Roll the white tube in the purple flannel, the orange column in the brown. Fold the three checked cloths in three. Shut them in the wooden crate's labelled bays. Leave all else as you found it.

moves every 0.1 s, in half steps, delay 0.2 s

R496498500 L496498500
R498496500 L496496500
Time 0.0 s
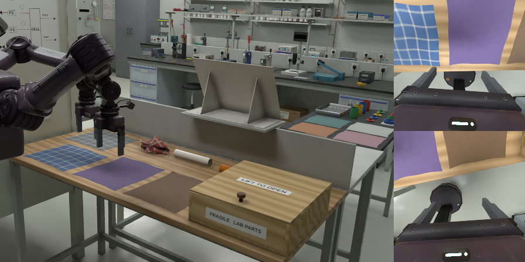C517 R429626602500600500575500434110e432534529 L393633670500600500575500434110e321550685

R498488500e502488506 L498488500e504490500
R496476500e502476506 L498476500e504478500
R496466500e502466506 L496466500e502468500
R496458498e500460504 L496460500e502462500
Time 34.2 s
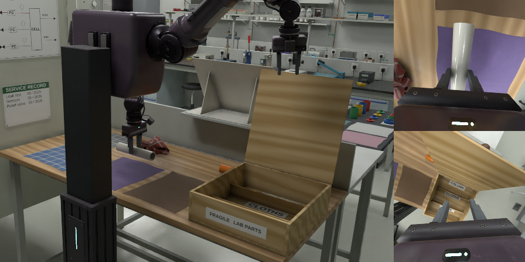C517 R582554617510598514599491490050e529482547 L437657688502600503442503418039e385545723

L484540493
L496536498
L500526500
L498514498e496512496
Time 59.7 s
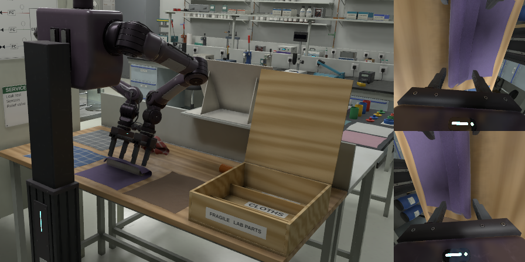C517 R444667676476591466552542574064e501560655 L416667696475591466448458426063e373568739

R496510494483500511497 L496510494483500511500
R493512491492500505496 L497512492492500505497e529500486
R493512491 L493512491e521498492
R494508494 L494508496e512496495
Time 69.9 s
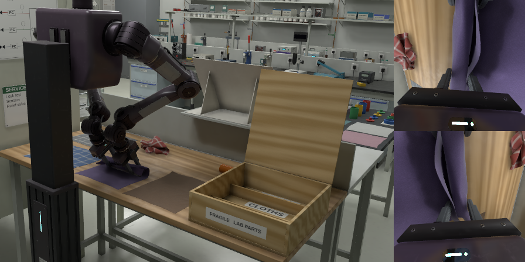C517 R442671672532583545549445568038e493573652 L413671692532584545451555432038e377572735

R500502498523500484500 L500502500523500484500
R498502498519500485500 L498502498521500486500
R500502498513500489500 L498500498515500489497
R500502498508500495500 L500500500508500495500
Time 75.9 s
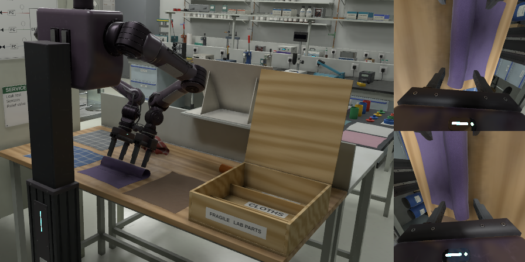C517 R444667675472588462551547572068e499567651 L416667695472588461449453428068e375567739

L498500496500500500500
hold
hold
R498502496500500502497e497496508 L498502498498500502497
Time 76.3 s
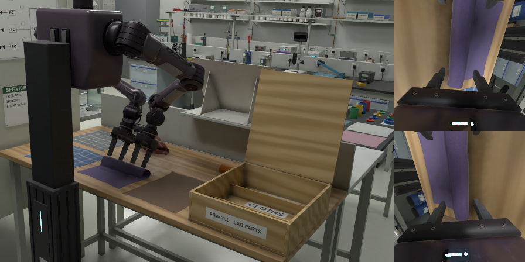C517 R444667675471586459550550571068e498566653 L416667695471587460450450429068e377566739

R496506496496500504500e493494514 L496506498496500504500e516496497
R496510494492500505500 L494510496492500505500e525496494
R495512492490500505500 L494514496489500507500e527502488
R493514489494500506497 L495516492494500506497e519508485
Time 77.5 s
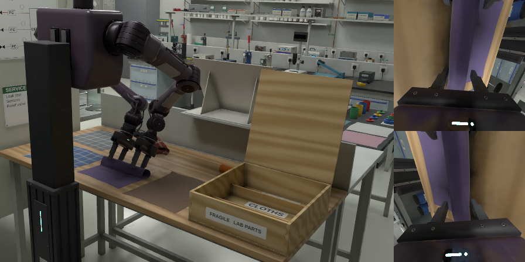C517 R443672673467582454548557567055e494568656 L414672693467582454452443433054e382568736

hold
R498498498498500500497 L498498498498500500497
hold
R498498498500500500497 L498498498500500500497
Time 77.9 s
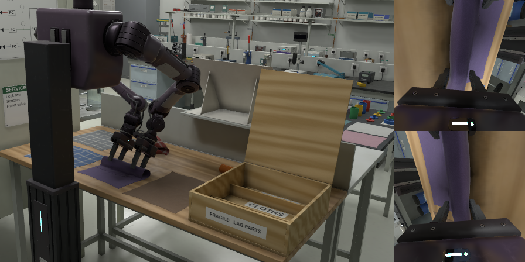C517 R442672673467582454547557567049e494568656 L414672693467582454452443433048e381568736

R500500498
R500500498500500500497 L498498498500500500497
hold
R498498498500500500497 L498500500500500500497
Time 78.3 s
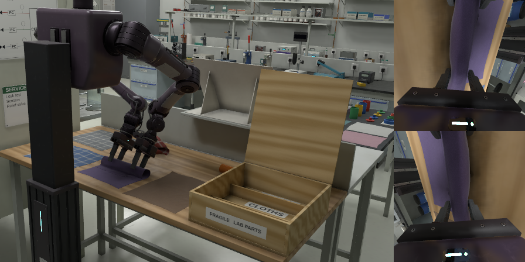C517 R442672673467582453547557567043e494568656 L414672693467582453452443433042e381568736

hold
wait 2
R498498498504500498500 L498498498504500498500
R498498498506500496500 L498498498508500497500
R500500498511500493500 L498500498513500493500
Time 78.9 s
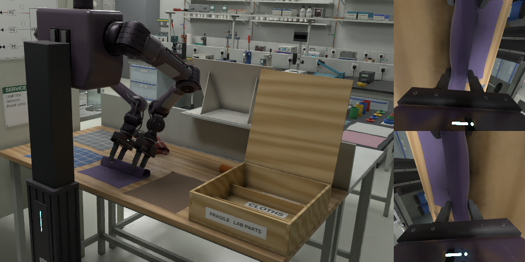C517 R442672673467582453548557567041e494568656 L414672693467582453452443434041e381568736

R498500498517500489500 L500500500515498489500
R500498498521500486500 L500500500521500486500
R500498498523498484497 L498498500525500484500
R498498498525498482500 L498498500525500482500
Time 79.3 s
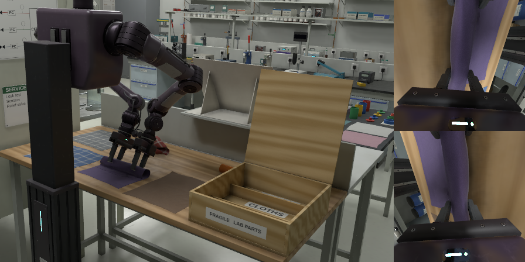C517 R442672673472587460551549571041e497567653 L414672693471587460450451429040e378567738

R498498498525500482500 L498498498525500482500
R498498496525500482500 L498498498525500482500
R498498496525500482500 L498498498525500482500
R498498496525500482500 L498498498525498482500e492496503
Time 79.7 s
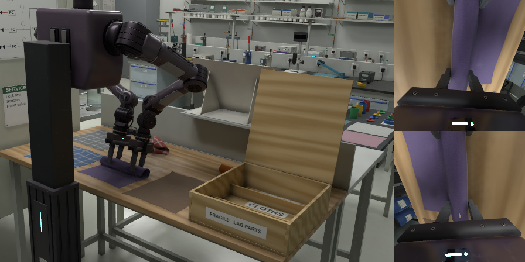C517 R442672673484596478556527578041e501566649 L414672693484596478444472422040e372566740

R498498498525498484500 L498498498525498482500
R498498498525498484500 L498498498527500482500
R498498496525500482500e496504504 L498500498525500482500
R498500496525500482500 L498498498525500482500
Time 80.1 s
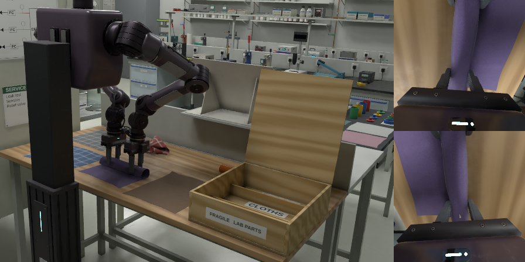C517 R442672672498600497558503581041e503566646 L414672693498600497442496419040e369565741

R496500498525498482500 L498498498525500482500
R498498498525500482500 L498500498525500482500
R498498498525500482500 L498500498525500482500e517510489
R498500498525500482500 L498498498525500482500
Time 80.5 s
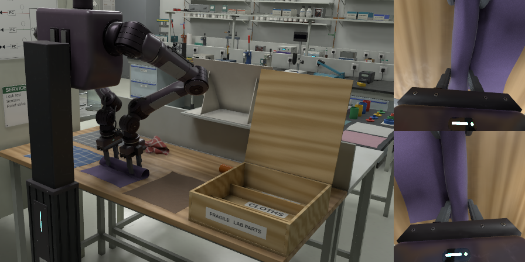C517 R442672672512598517557479580041e502568646 L414672692512598517443520420040e369568740

R498500498525500482500 L498498498525500482500
R498498498525498482500 L498500498525500482500
R498498498525500482500 L498498498525500482500
R498498498525500482500 L498498498525500482500
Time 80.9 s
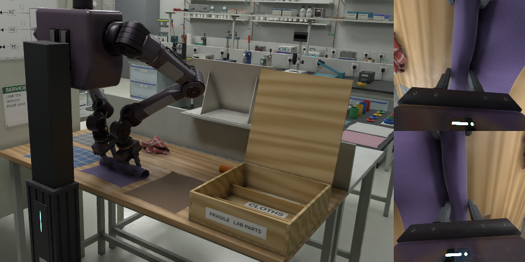C517 R442672672525590536552457573041e497571649 L414672692525590535447543427041e374571737

R498498496523500482500 L498498498525500482500
R498498498521500484500 L498498496523500484500
R498500498519500487500 L498498496519500487500
R498500498513500491500 L500498498513500491500
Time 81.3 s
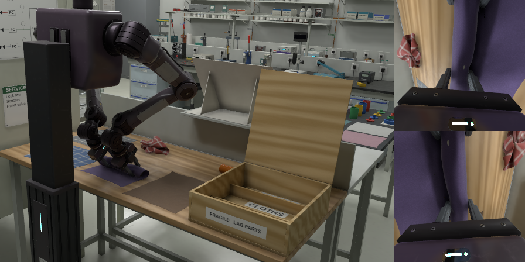C517 R442672672537577552545437563041e490575654 L413672692537577551455563437041e381575731

R500502500506500494500 L500500500508500495500
R500502500
hold
hold
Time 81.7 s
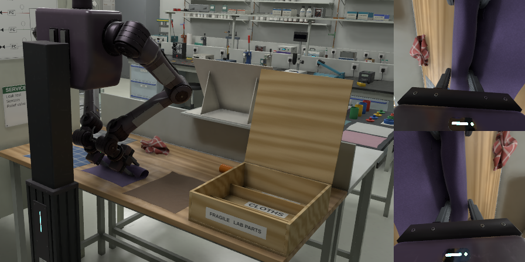C517 R442671671542569559540427556041e485578655 L413671692542568559460573445041e384578727

L500502500
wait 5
L500500500
R502500500
hold
L500500500
R500500500500500498510 L500498500500500500505
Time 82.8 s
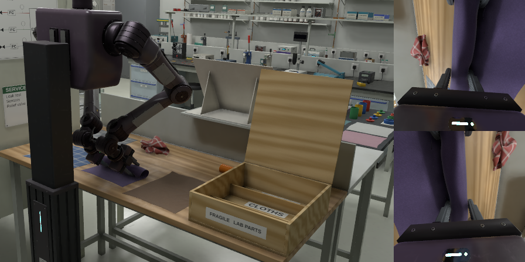C517 R442671672542569559540427556041e485578655 L413671692542568560460573445041e384578727

hold
R498498500 L500498500500500500510
R498498498
R498498498 L498496498
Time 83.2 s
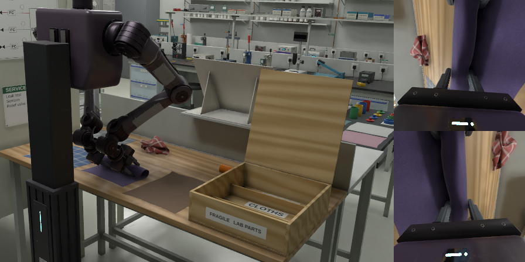C517 R442671672543568559540427556041e485579655 L413671692542568559460573444041e384578727

L496502496500500500500
R498504496500500502510 L496502496500500500510
R497500492498500504500 L494498494498500502500
R493498485492500505506 L491498489492500505505
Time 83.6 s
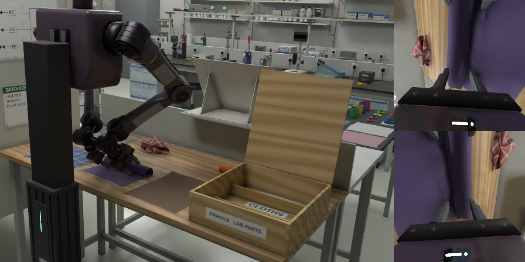C517 R442670672543567560539426555055e485578654 L414670692543568560461574445055e383578727

R493494487483500511500 L491494489485500511500
R495496492477500516500 L495496492479500516500
R496496496475500518500 L498496494473500518500
R498498498472498520504 L498498496470500520504
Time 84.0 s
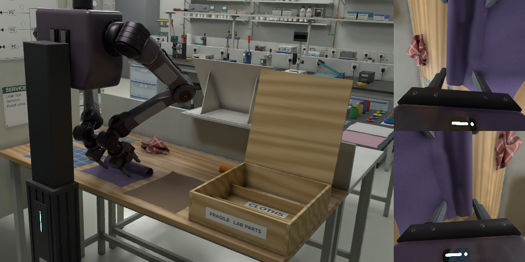C517 R441669670538575553544434561064e489577653 L412669691538575554456566439063e380577730

R498498500472500520500e539484465 L498498498472500520500e448486524
R498498500472500520500 L498498498472500520500
R498500500472500520500 L500498500470500520500
R500500500472500520500 L500500500470500520500
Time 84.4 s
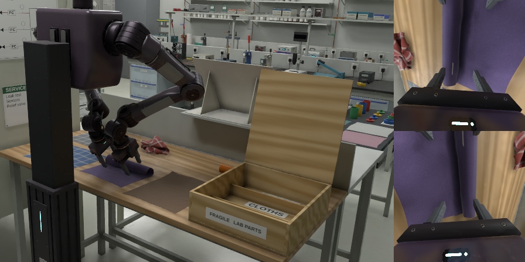C517 R441669670526590536552456573068e498573645 L412669690525590536448544427067e370573736

R502498500470500520500 L502498502472500520500e482498505
R504498502470500520500 L502498504472500520500
R502498502472500520500 L504498504472500520500
R502500502472500520500 L502500502472500520500
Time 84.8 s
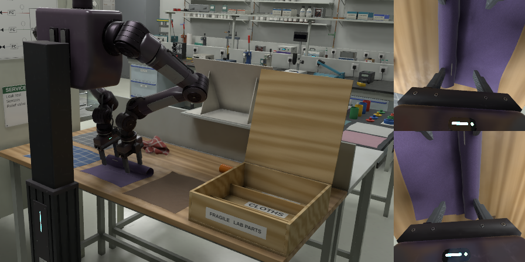C517 R441668671511598515557481580068e502573638 L413668691511598515443519420067e361573737

R502504500470500520500 L500504502472498520500
R504510502468500520497 L500508502470498522497
R504514502468500522500 L500514502468500522500
R502520500468500522500 L498518502468502524500
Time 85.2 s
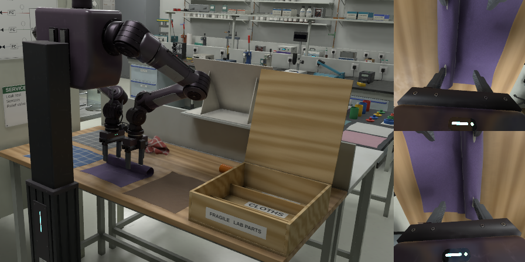C517 R441667671496600495557506582067e503571638 L413667691497600495442494419067e361571739

R500524496466500524500 L494522496466502526500
R497526490464500525497e477506534 L491526491464500525500e539506491
R495528488466500524500e475500544 L487526489466500526500e547500491
R496508500475500516500e476488546 L500506498473500518500e551488494
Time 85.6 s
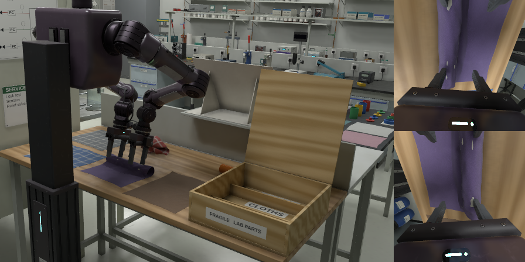C517 R443666673481595475555531577068e502570642 L415666693482595475445470422064e366570739

R498496500483500513500e481486537 L498496498479500512500
R498494498489500507500 L498496496487500507500e530488496
R498496498496500504500e493492518 L498498496494500506500
hold
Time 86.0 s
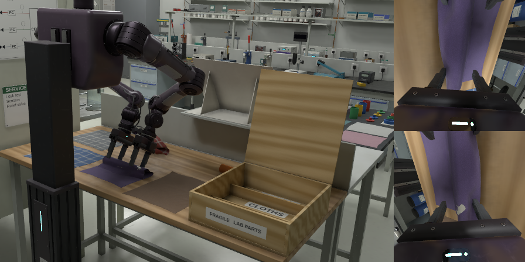C517 R443669673470586458550551570064e498569651 L414669693471586458450449430064e374569738

R502500500500500500500
hold
R498500498
hold
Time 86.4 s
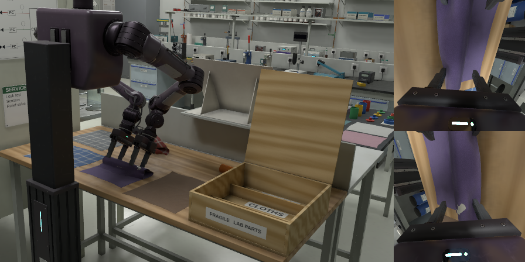C517 R443669673469585457549553569064e497568652 L414669693469585457451447431064e377568737

L498498498
R500498498500500498503 L498496500502500498503e506490504
R502492502502500498500e503484510 L500492502e507482509
R504488504504500498509e507478511 L502490504504500498509e505482508
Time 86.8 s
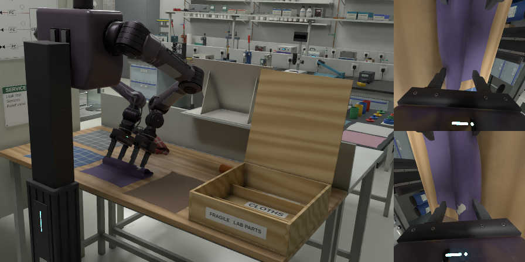C517 R442669673469585457549553569064e497568652 L414668693469585457451447431064e377568737

R506486504508500495500e512480503 L504486504508500495500e497482510
R506484506513500491512 L506484506513500491509
R505486508517500489500 L505486508515500489500
R504490506517500487500 L504490506517500487500
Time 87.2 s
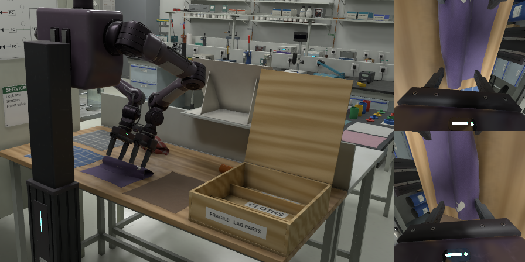C517 R444666674472588461551548572078e499564653 L415666694472588461449452428078e377564740

R504492504513500489500 L504492504515500489500
R502494502508500495500 L502494504508500495500
R500498502504500498500 L500498502504500496500
R500498500502500498503
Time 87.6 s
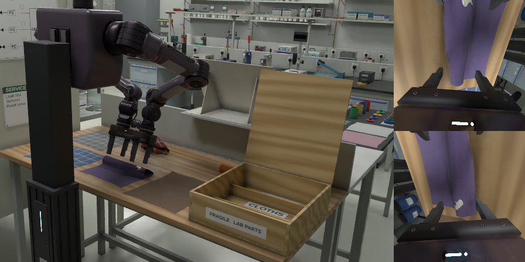C517 R445664676479593471554536576078e503562651 L416664696479594471446465424078e373562742

hold
hold
hold
hold
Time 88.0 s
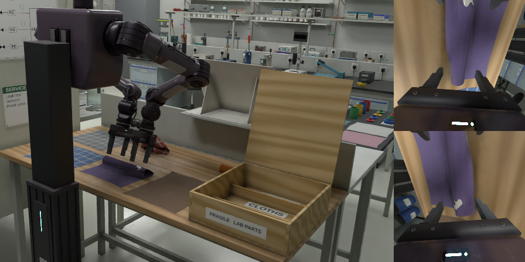C517 R445664676480594472555534577079e503561650 L416664696480594472446466423078e372561742

hold
R498502498502500498500 L498502498502500498500
R496506496506500496497 L498504496506500496500
R495512492513500491500 L494510494513500493500
R495516490517500487500 L493516491519500487497
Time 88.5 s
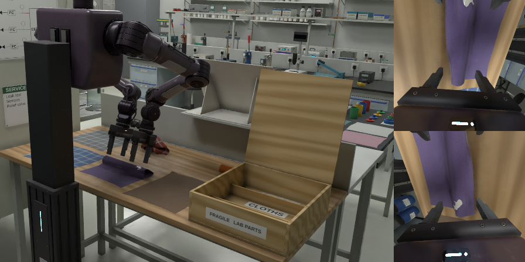C517 R445664676481595473555533577081e503561650 L416664696481595473445467423078e372562742

R495520492519500487500 L493520489519500485500
R493524491519500487500 L493522489517500487500
R494524494511500493497 L494524494511500493500
R496520496 L498522496504500498497
